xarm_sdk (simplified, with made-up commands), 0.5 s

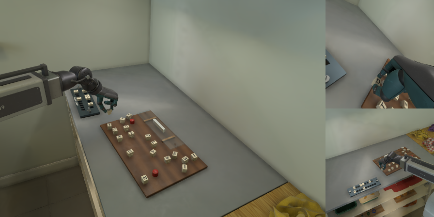R 662 80 73, 0 -1 -100, 100 -7 0, 2, tips 15 31 121, 16 64 122, 7 33 70, -8 28 65, -17 31 57. Base. Camera 215 -700 654, 60 59 -54, 72 -69 6
arm.set_servo_cartesian([661.8, 80.2, 73.5, -179.9, 0.7, 86.0])
arm.set_gripper_position(21)
arm.move_thumb(15.2, 30.8, 121.1)
arm.move_index(15.6, 63.7, 122.4)
arm.move_middle(6.7, 32.6, 70.0)
arm.move_ring(-7.7, 28.5, 65.0)
arm.move_little(-16.7, 30.9, 56.6)
base.move(0.0, 0.0, 0.0)

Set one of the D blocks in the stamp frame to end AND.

arm.set_servo_cartesian([654.3, 218.5, 61.9, -179.9, 0.3, 75.0])
arm.set_gripper_position(0)
arm.move_thumb(16.5, 44.0, 116.9)
arm.move_index(17.3, 50.2, 118.6)
arm.move_middle(6.7, 32.8, 69.6)
arm.move_ring(-7.8, 28.9, 63.8)
arm.move_little(-16.3, 31.0, 57.2)
base.move(0.0, -0.1, 0.0)
